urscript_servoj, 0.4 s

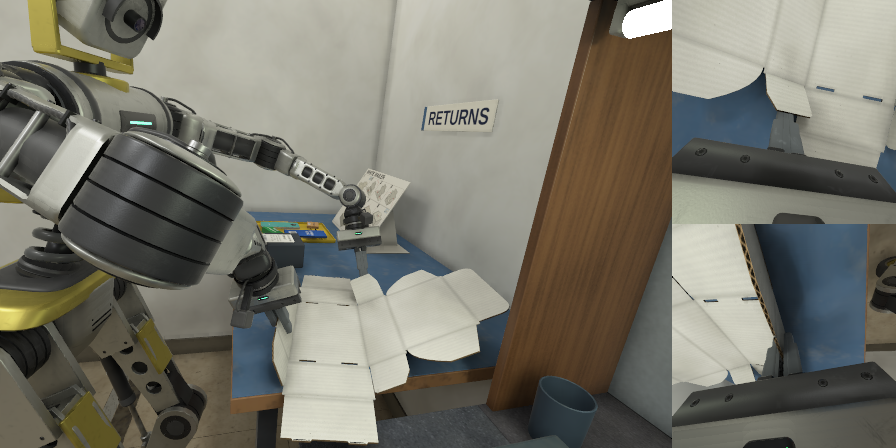R joints 81 35 -115 123 -141 54 15, 372 -44 822, 34 33 -88, -94 4 -35, 3. L joints 76 41 -96 73 104 -51 -71, 558 181 837, 18 -44 -88, -98 2 -21, 0. Torso joints 410. Base. Camera 390 -602 1174, 10 96 -25, 99 -8 10
servoj([1.4076, 0.6181, -2.0049, 2.1413, -2.4559, 0.9348, 0.2650]) # right
rq_move(249) # right
servoj([1.3347, 0.7242, -1.6703, 1.2748, 1.8221, -0.8899, -1.2360]) # left
rq_move(255) # left
set_torso([0.410])
set_base([0.000, 0.000, 0.0000])

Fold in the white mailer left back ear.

servoj([1.4107, 0.6170, -2.0092, 2.1297, -2.4360, 0.9131, 0.2429]) # right
rq_move(254) # right
servoj([1.4285, 0.6587, -1.7876, 1.4993, 1.4861, -0.8304, -0.7770]) # left
set_base([0.000, 0.000, 0.0002])
